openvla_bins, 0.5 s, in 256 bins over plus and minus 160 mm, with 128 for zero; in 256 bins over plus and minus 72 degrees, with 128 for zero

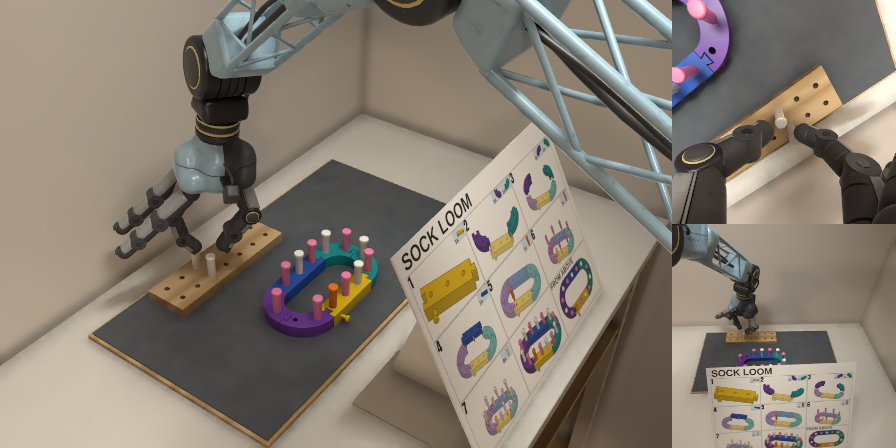R -187 23 1196, -15 82 55, -94 5 -33, 20, tips 0 -23 176, 30 124 157, 0 21 178, -30 122 159. Base. Camera 823, 2 -81 -59

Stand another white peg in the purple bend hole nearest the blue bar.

129 136 133 128 128 128 34 128 128 128 128 128 128 128 128 128 128 128 128 128 128 128
